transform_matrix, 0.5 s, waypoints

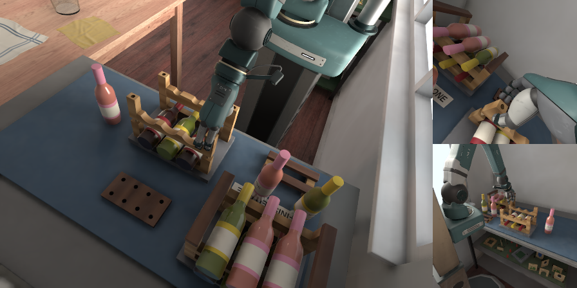R 522 55 988, 1 -6 -100, 98 17 0, 36, tips 15 21 124, 24 72 126, 7 72 125. Base. Camera 815 226 1427, -53 -27 -81, -61 78 13
matrix: -0.173 0.985 0.011 0.522 0.983 0.173 -0.059 0.055 -0.060 0.000 -0.998 0.988; gripper: 0.036; thumb: 0.015 0.021 0.124; index: 0.024 0.072 0.126; middle: 0.007 0.072 0.125
base: 0.000 0.000 0.000

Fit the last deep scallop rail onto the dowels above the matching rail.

matrix: -0.172 0.985 0.010 0.522 0.984 0.172 -0.056 0.057 -0.057 0.000 -0.998 0.973; gripper: 0.034; thumb: 0.015 0.024 0.124; index: 0.024 0.069 0.126; middle: 0.007 0.070 0.125
